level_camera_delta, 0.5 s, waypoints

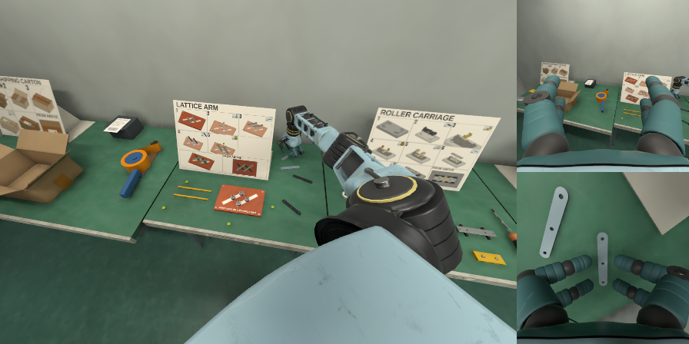R 153 616 610, 0 100 -1, -61 0 79, 24, tips 19 -20 109, 19 20 109, -19 20 109, -19 -20 109. L -495 88 -55, -9 7 99, 100 1 9, 112, tips 19 66 131, 19 -66 131, -19 -66 131, -19 66 131. Base. Head -38 51. Camera 628, 0 78 63, 100 0 0

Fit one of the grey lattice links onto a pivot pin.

R500520500500500500499t500500500i500500500m500499499r500500500 L500500500 B500500500
